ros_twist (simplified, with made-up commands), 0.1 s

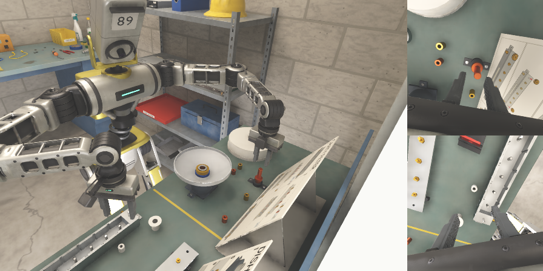R 387 -257 132, 0 0 -100, -82 -57 0, 60. L 544 233 112, 0 -1 -100, 100 1 0, 34. Base. Camera 824 -459 668, -53 65 -54, 76 65 4

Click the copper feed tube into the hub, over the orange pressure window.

right_twist: {linear: {x: 0.000, y: 0.000, z: 0.000}, angular: {x: 0.00, y: 0.00, z: 0.00}}
right_gripper: {position: 0.060}
left_twist: {linear: {x: 0.027, y: -0.018, z: -0.069}, angular: {x: 0.00, y: 0.00, z: 0.00}}
left_gripper: {position: 0.034}
cmd_vel: {linear: {x: 0.000, y: 0.000}, angular: {z: 0.00}}
